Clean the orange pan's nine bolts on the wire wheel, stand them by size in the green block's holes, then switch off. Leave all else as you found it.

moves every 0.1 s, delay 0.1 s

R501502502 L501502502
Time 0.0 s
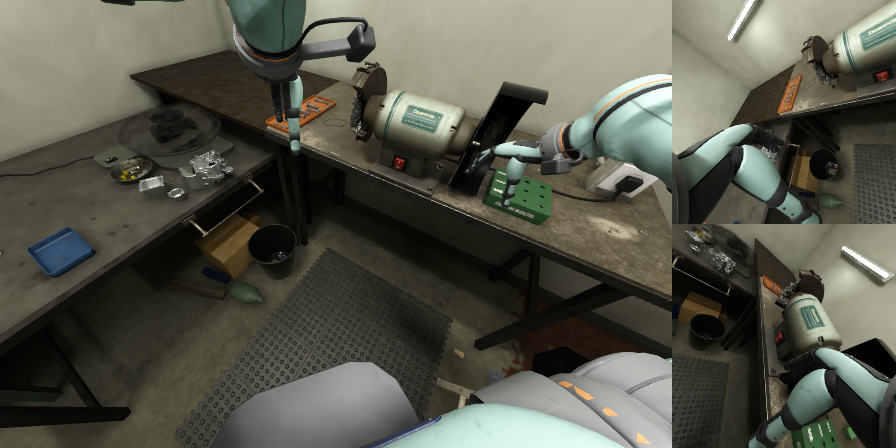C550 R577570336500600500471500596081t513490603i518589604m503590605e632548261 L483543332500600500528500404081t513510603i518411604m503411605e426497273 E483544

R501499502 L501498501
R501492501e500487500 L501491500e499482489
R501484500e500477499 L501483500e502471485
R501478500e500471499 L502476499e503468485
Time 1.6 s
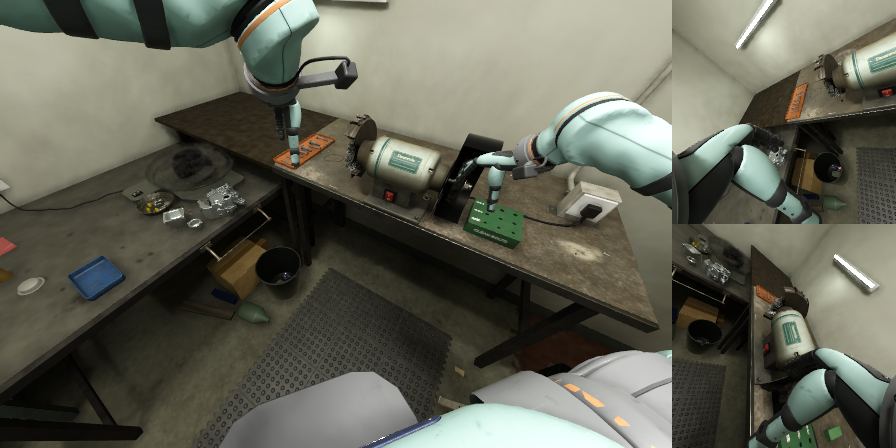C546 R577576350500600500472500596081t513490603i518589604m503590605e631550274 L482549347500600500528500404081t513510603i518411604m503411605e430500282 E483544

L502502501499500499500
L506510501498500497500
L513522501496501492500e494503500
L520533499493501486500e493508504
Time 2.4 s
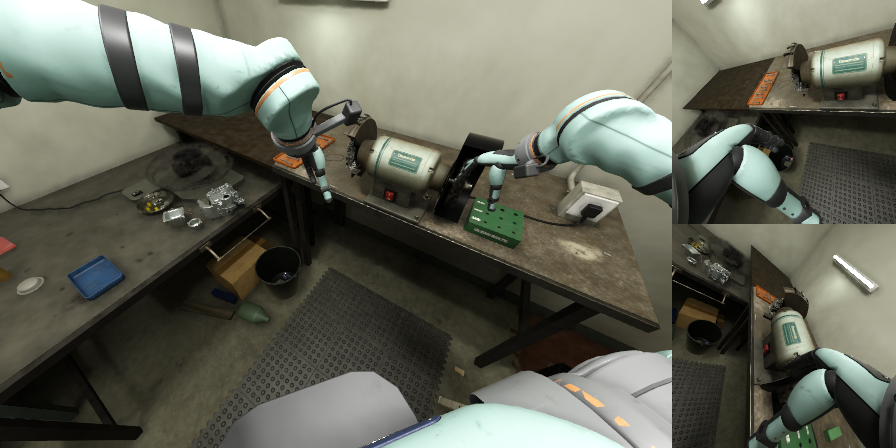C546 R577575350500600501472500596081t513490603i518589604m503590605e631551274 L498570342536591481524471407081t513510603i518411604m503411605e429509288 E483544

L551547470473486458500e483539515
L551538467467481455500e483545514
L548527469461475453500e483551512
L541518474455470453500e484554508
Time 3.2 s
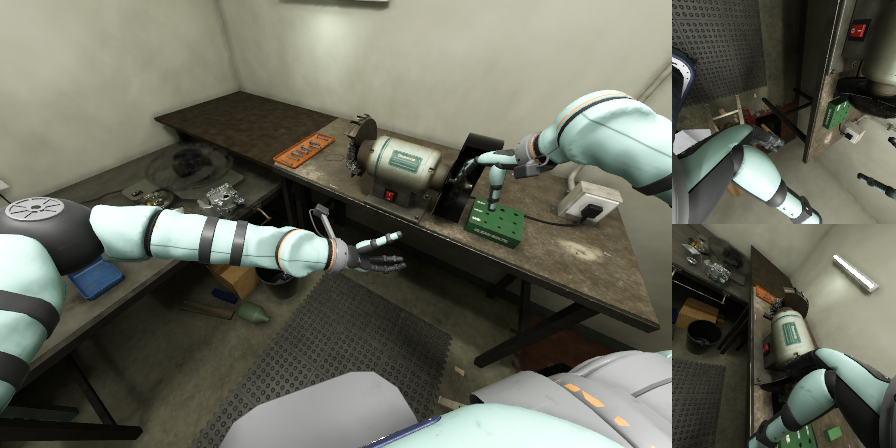C546 R577575350500600501472500596081t513490603i518589604m503590605e632551274 L534589322592466518465406500081t513510603i518411604m503410605e421555299 E483544

L489529504448464469500e494549487
L484534501452466472500e495544485
L481539496456468476500e497541483
L481539492461471481500e498536483
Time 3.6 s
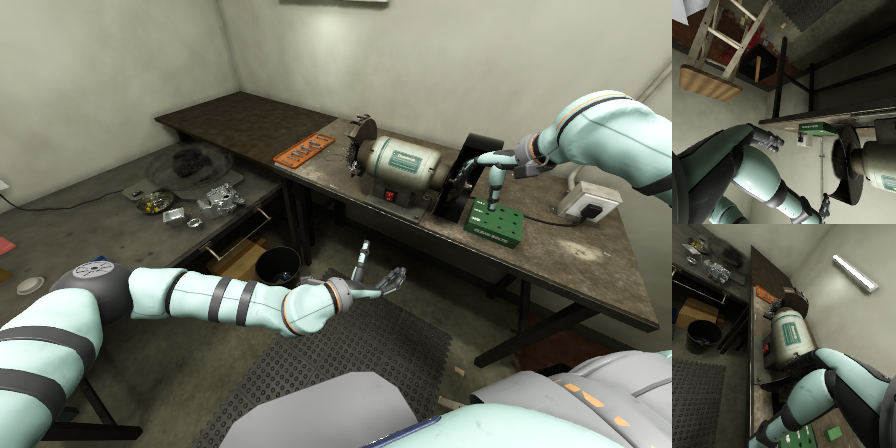C546 R577575350500600501472500596081t513490603i518589604m503590605e632551274 L527602324547474584420447528081t513510603i518411604m503410605e419580294 E483544

L483536488466475485500e499530483
L485532487472479488500e499525485
L488525487479483491500e500519487
L492519490485488494500e500514490
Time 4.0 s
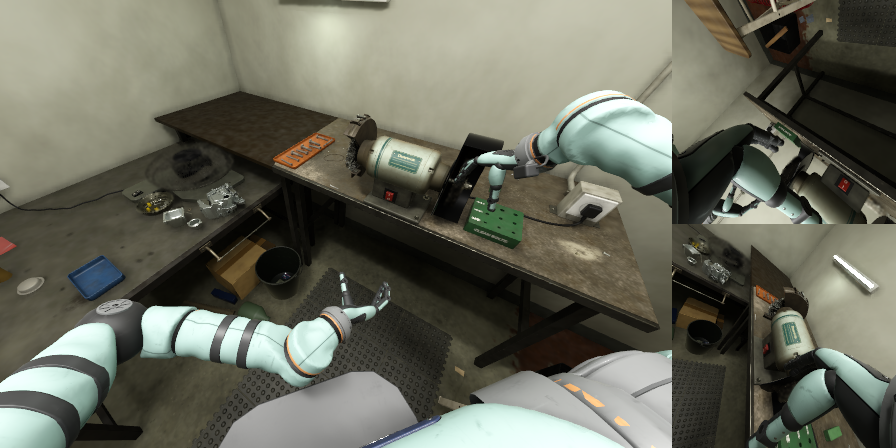C546 R577575350500600501472500596081t513490603i518589604m503590605e631551274 L518618319512513598404477515081t513510603i518411604m503410605e420595287 E483544

L496512494491493497500e499508494
L498506498496497499500e498503498
L500502501e498499500
hold
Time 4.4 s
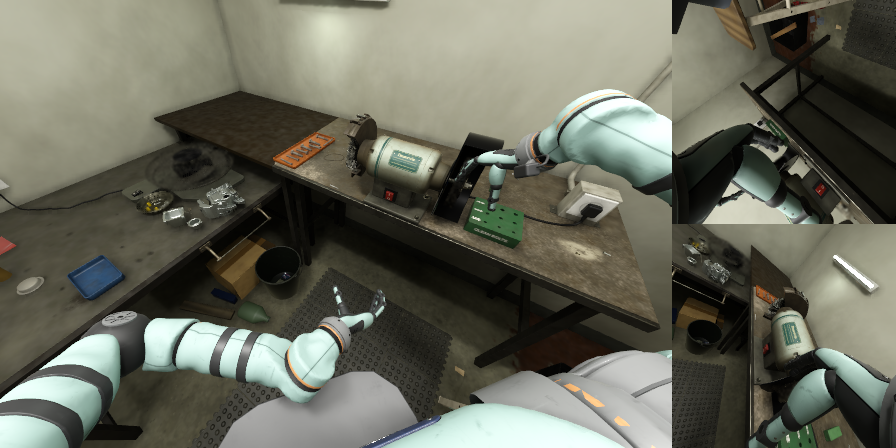C546 R577575350500600501472500596081t513490603i518589604m503590605e631550275 L515622316504525597402483508081t513510603i518411604m503410605e420599283 E483544

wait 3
L501502502
L502504503
hold
hold
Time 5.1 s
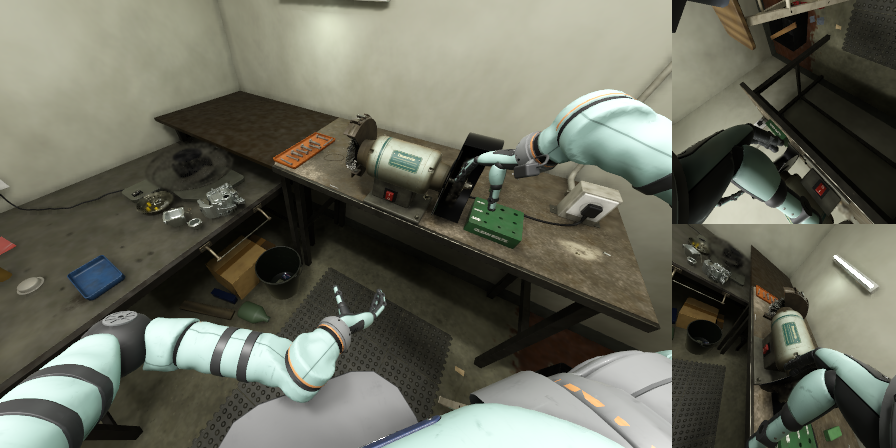C546 R577575350500600501472500596081t513490603i518589604m503590605e631550274 L516622316504524597402483508081t513510603i518411604m503410605e420599284 E483544

hold
R496500505500500504500t500505501i500495501m500495500
R490496508501501509500t500510501i500490501m500489500
R481491512502501516500t500511501i500488501m500488500
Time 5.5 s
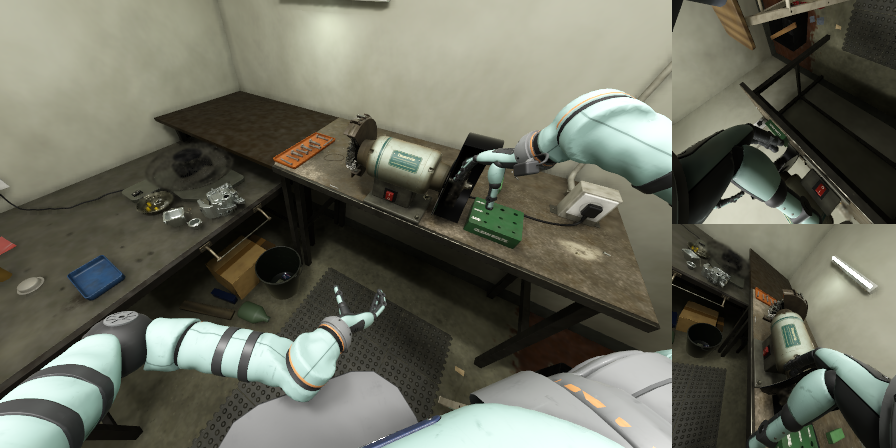C546 R576574351496600501472498596081t513492604i518586605m503587605e631550275 L516622316504524597402483508081t513510603i518411604m503410605e421599284 E483544

R474486515502501522500t500513500i500488500m500488500
R469481517502501526500t500512500i500489500m500488500
R465477518502500528500t500511500i500489500m500488500
R463473517502498529500t500513500i500489500m500488500
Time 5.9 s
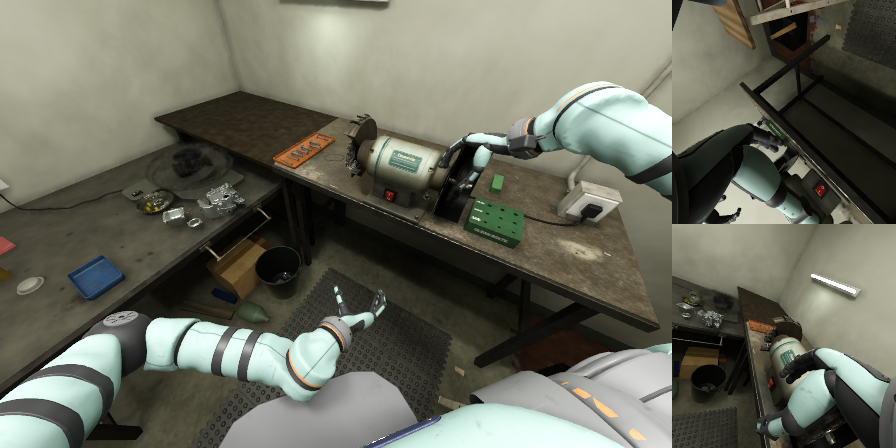C546 R563566357464593504476486596052t513507605i518571606m503572605e630549278 L516622316504524597402483508081t513510603i518411604m503410605e421599284 E483544

R462472515501497528500t500501500i500499500m500498500
R467477512499496521500t501511498i500494499m500497499
R472482509499496514500t500500499i500497500m500498500
R476485508499497512500t500504500i500495500m500495500e491476509
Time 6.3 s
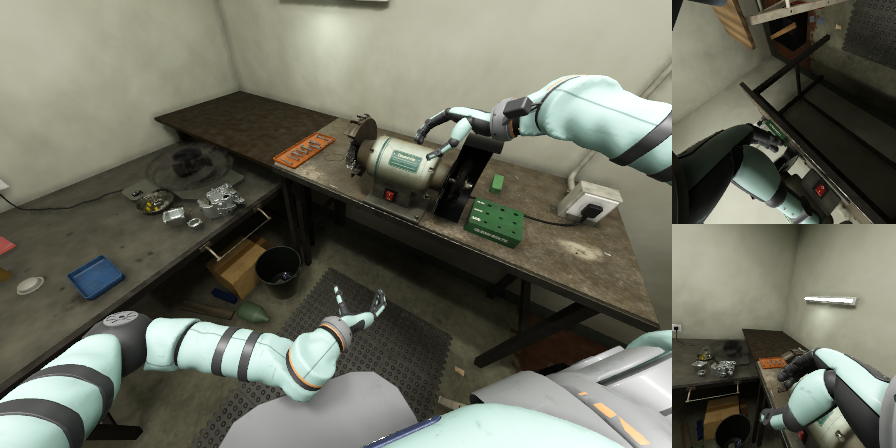C546 R546554362434575502478478595036t513516604i518564605m503565605e627543283 L516622316504524597402483508081t513510603i518411604m503410605e421599283 E483544

R476485507498496510500t499502501i500497500m500496500e493500518
R469484506498494507500t501512498i500492498m500497499e489518532 L501502502
R462485505497492503500t500499500i500499500m500499500
R459488501498490495500t500505499i500496500m500498500
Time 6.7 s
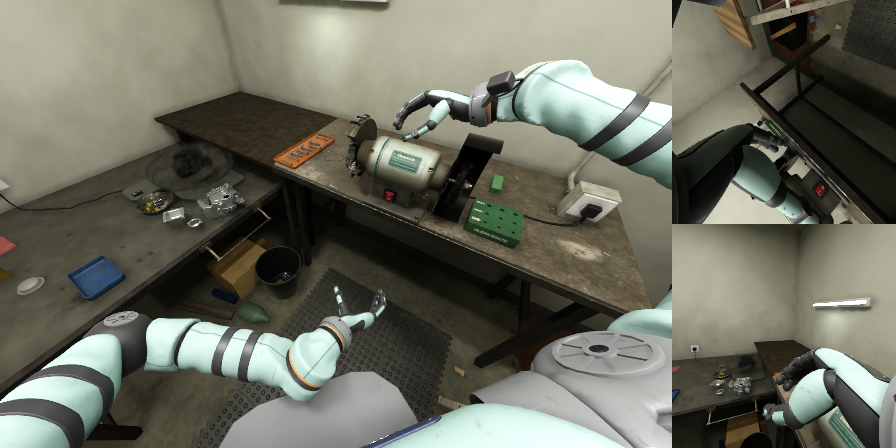C546 R533547364426567494473478594024t513522604i518557604m504560605e624544293 L516622316504524597402483508081t513510603i518411604m503410605e421600284 E483544

R459493497500489487500t499496501i500503501m500499501
R466497495502491480500
R476501496504493475500
R486502497506494473500
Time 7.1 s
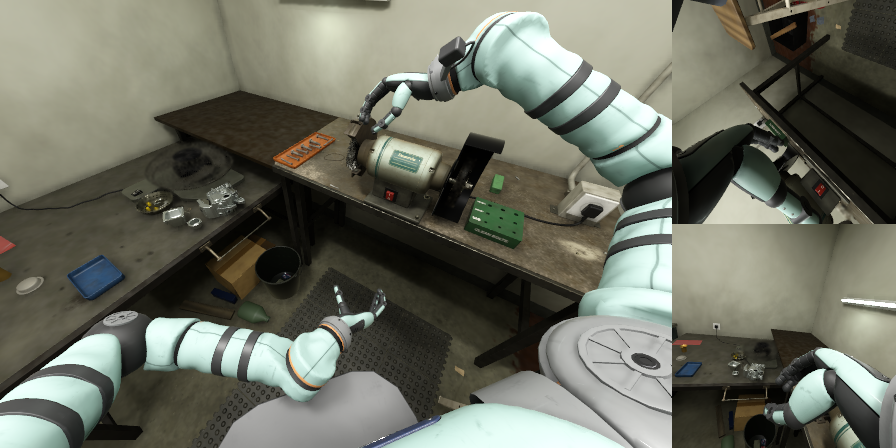C547 R513542356445582483453487587027t513520604i518559605m504559605e609545308 L513620310501524597402483505081t513510603i518411604m503410605e419597275 E483544

R493502499508496473500
R498500501509497474500
R501498503509498475500
R503497503508499480500
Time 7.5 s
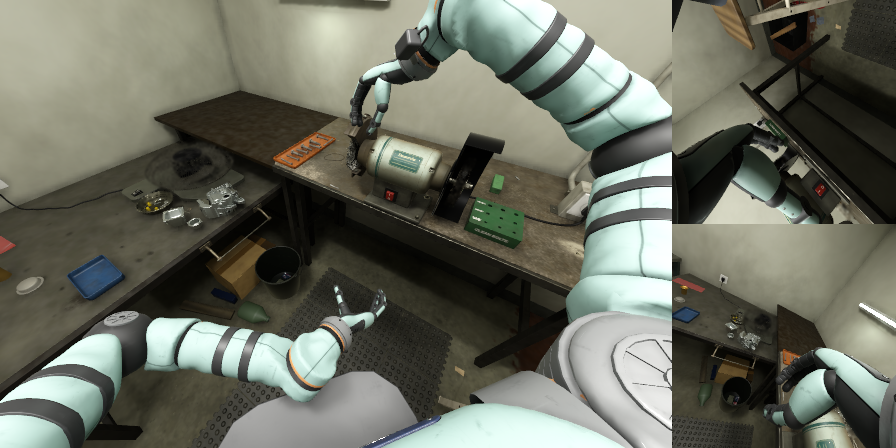C547 R511542355483598492445497583028t512519604i518559605m504559606e597536316 L513620310501524597402483505081t513510603i518411604m503410605e419597275 E483544

R503498503506500487500
R503500503503500494500
hold
hold
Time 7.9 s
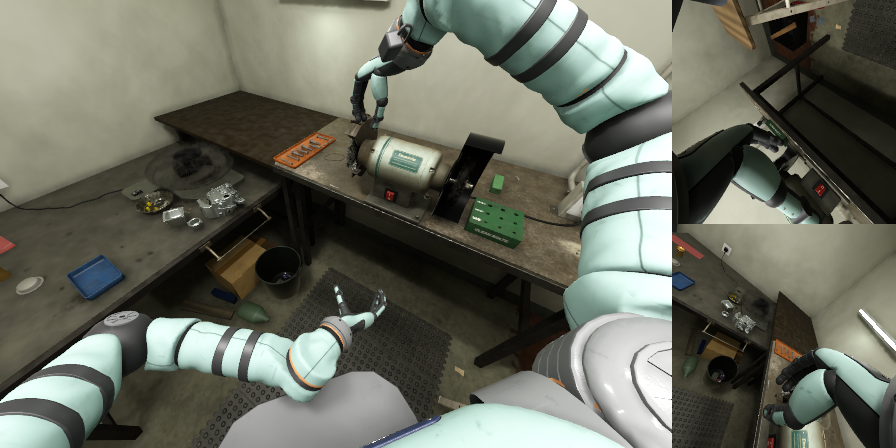C547 R513541356500600500444500583028t512519604i518559605m504559606e592531318 L514620310501524597402483505081t513510603i518411604m503410605e420597275 E483544

hold
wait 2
R501503502
R501504503
R502504503
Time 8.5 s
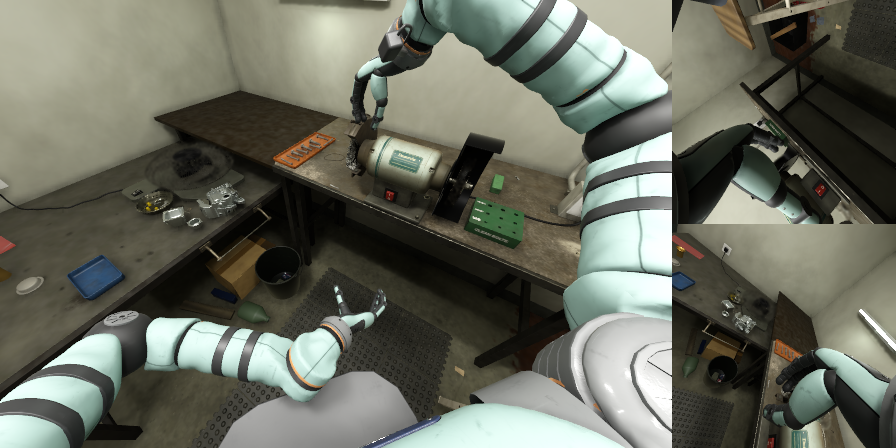C547 R513541356500600500444500583028t512519604i518559605m504559606e592531318 L513620310501524597402483505081t513510603i518411604m503410605e419597275 E483544

hold
R501503502
hold
hold
Lt508496501i500497499m500499500
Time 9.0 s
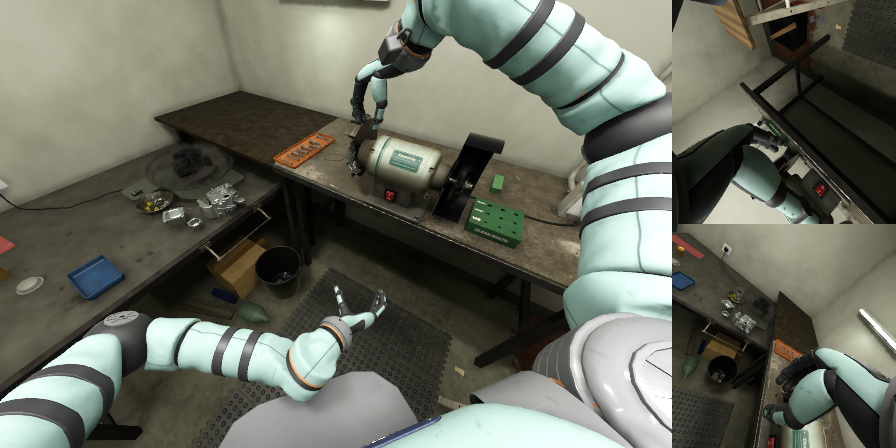C547 R513542356500600500444500583028t512519604i518559605m504559606e592532318 L513620310501524597402483505081t513510603i518411604m503410605e419597275 E483544

Lt533475500i501490495m500490498
Lt549449488i503477486m500480495
Lt542428471i504473480m500469486
Lt508424460m500471483
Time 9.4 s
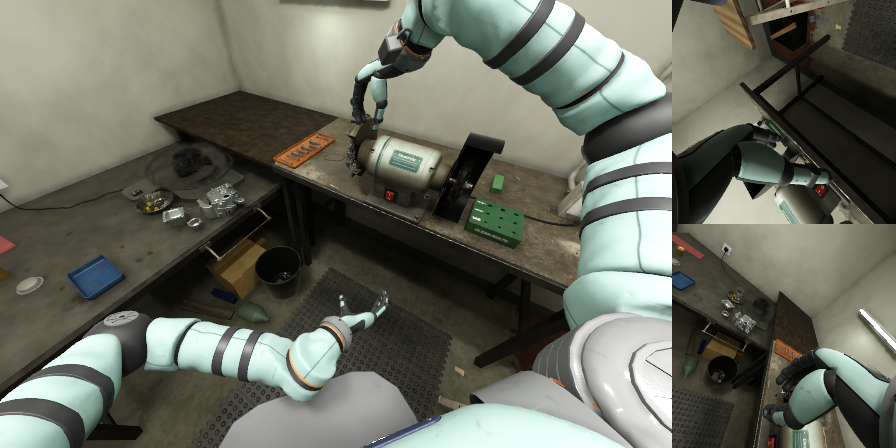C547 R513542356500600500444500583028t512519604i518559605m504559606e592532318 L513620310501524597402483505071t553480600i519398598m503396603e419597275 E483544

Lt486445468i502489489m500485490
Lt485473484m500493494
Lt489492497i499502502m500501500
Lt495506506i494522515m500525514
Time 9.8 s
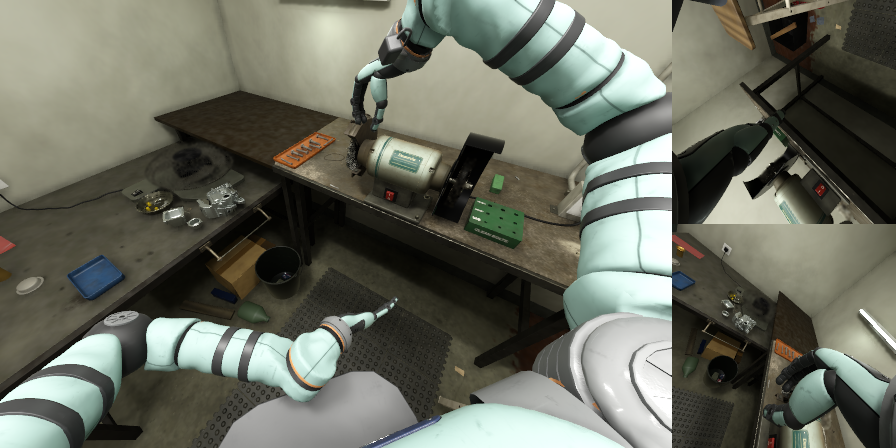C547 R513542356500600500444500583028t512519604i518559605m504559606e592532318 L513620310501524597402483505024t553416564i522384587m503375589e419597275 E483544

Lt491518510i493550521m500564511
Lt484530509i494566514m501583481
Lt474538500i498554504m502563464
Lt478530496m502529465
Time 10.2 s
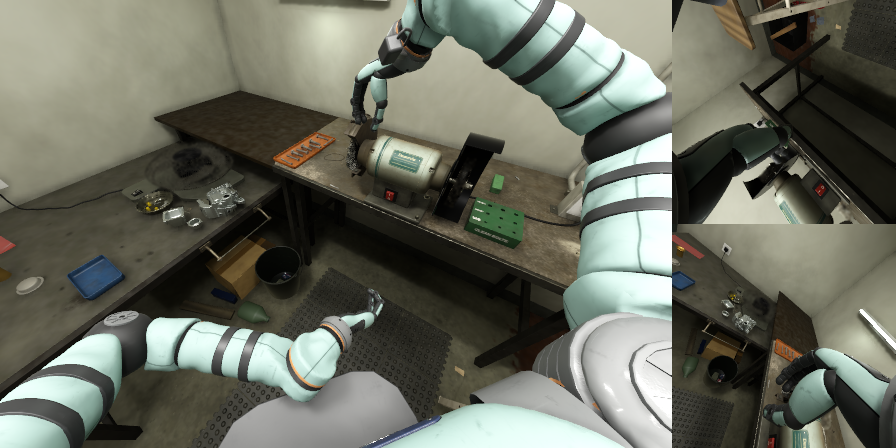C547 R513542356500600500444500583028t512519604i518559605m504559606e592532318 L513620310501524597402483505000t539435574i513438608m504449592e419597275 E483544

Lt484520495m501506484
Lm500502494
Li500501500m500500495
Lt498501498 B503501497
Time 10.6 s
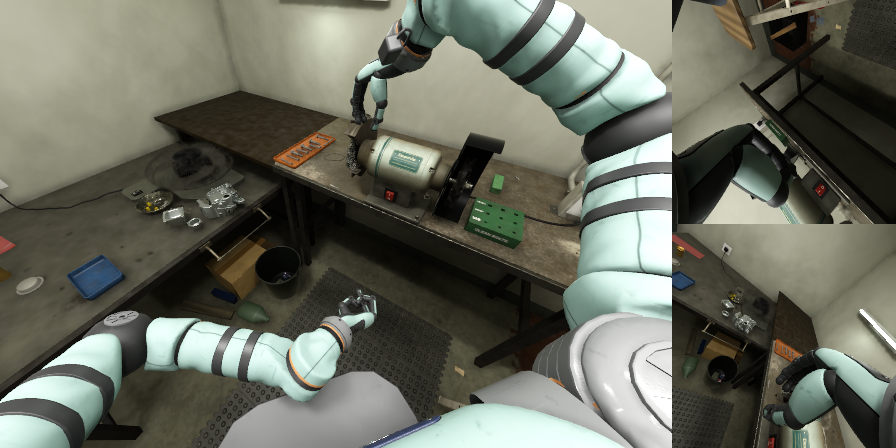C547 R513542356500600500444500583028t512519604i518559605m504559606e592532318 L513620310501524597402483505000t521462570i514458605m505464566e419597275 E483544

Lt499501499i500501500 B509503491
Lt499501499 B517507482
Lt499501499 B526510473
B534513466
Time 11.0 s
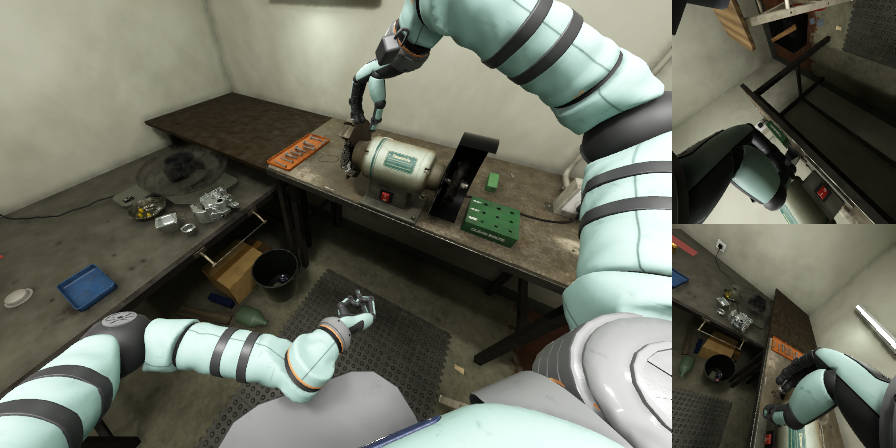C546 R514542357499600500447500585028t512519604i518559605m504559606e589532316 L512621311504525597402482509000t519463569i514460605m505463562e416598276 E483544

Lt499500499 B541516461
B547517454
B552519448
B557521443
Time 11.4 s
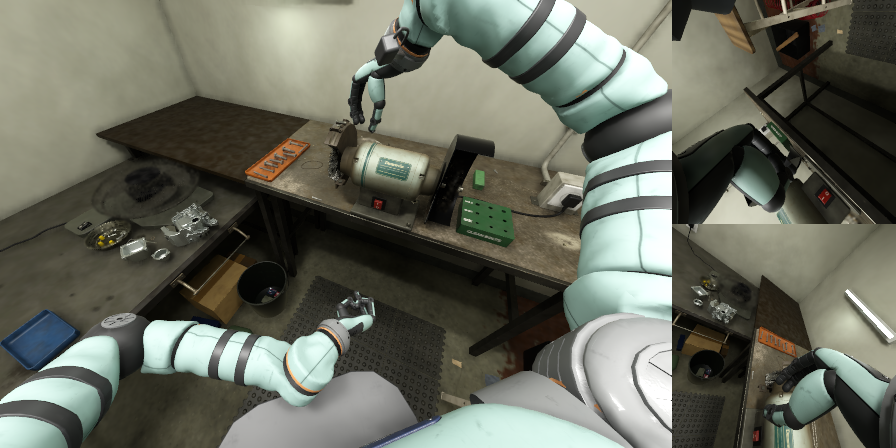C547 R516544358500600499447500585028t512519604i518559605m504559606e593532315 L514622312505525597402483509000t518463568i515460604m505463562e419599274 E483544

B562522440
B564521436
B565522434
R503505508499500500500 B566522432
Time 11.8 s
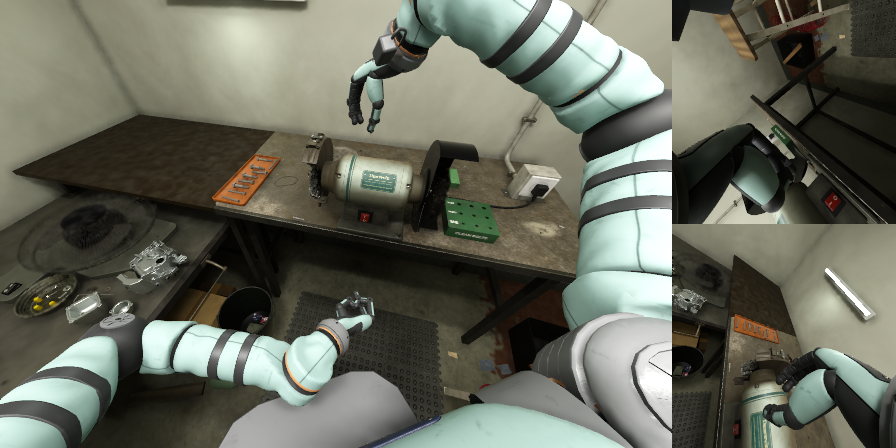C546 R513540359500600500447500585028t512519604i518559605m504559606e591529319 L512618313504524597402483508000t518463568i515460604m505463562e418596276 E483544

B566520433
B565521435
B562521437
B559518439
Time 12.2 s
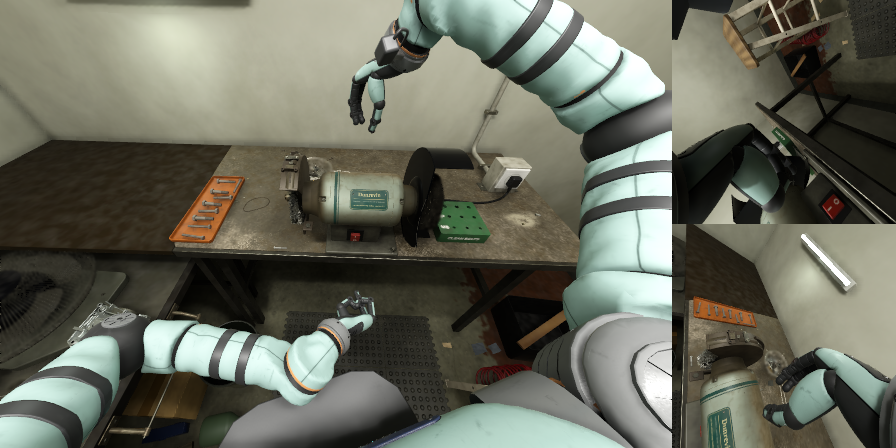C547 R515542360500600499447501585028t512519604i518559605m504559606e593531317 L514620313505525597402483509000t518463568i515460604m505463562e419597275 E483544

B555518445
B549517449
B543514456
B537513463
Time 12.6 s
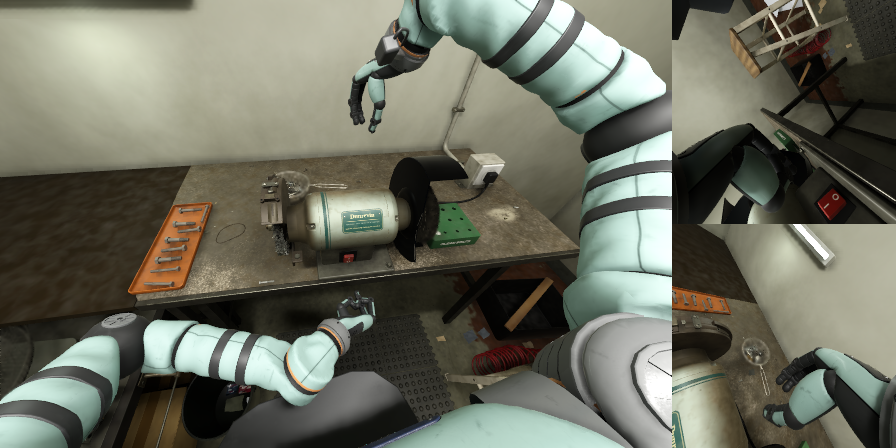C547 R518543360499600499447500585028t512519604i518559605m504559606e595531317 L517621313505525597402483509000t518463568i515460604m505463562e421598277 E483544

B529511470
B521508478
B513505486
B505502493
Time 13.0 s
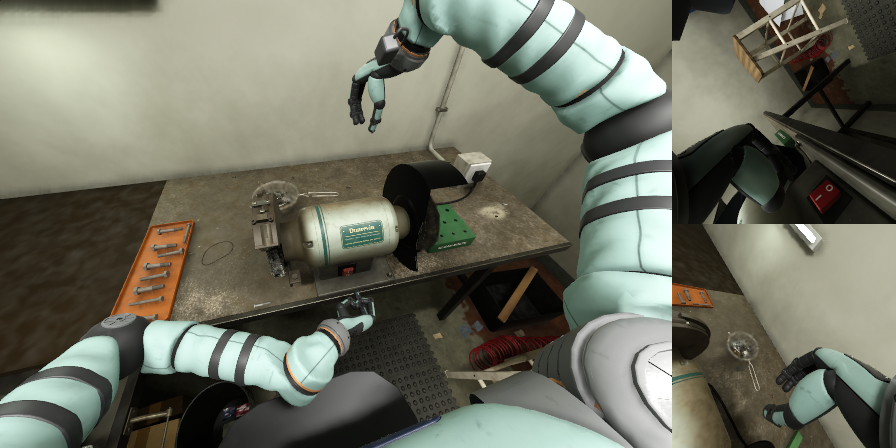C547 R515543354500600500445500584028t512519604i518559605m504559606e593532314 L515621307502525597402483507000t518463568i515460604m505463562e420599271 E483544

hold
hold
hold
hold
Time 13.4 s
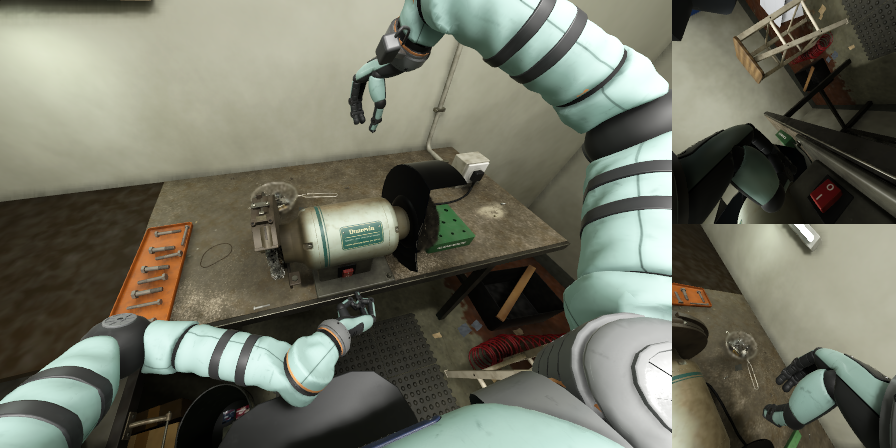C546 R515542354499600500445500584028t512519604i518559605m504559606e593531315 L515620308502524597402482507000t518463568i515460604m505463562e419598273 E483544

hold
hold
hold
hold
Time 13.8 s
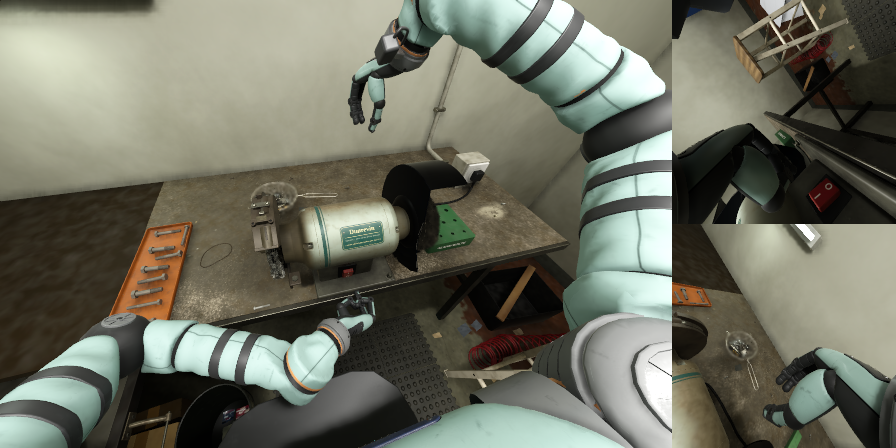C546 R515541355500600500445500584028t512519604i518559605m504559606e593530315 L514620308503525597402483507000t518463568i515460604m505463562e419597273 E483544

hold
E501500
E516497
E540492
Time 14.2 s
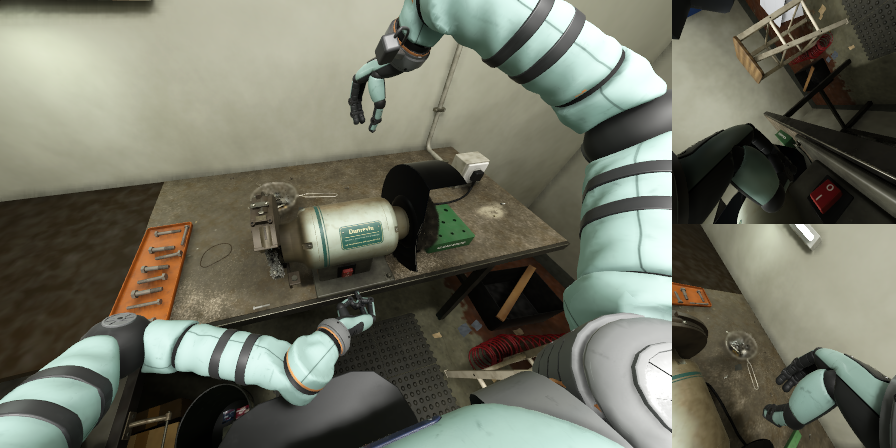C546 R515542355500600500445500584028t512519604i518559605m504559606e593531315 L515621308502525597402483507000t518463568i515460604m505463562e419598273 E483544

E564487
E570486
E554489
hold
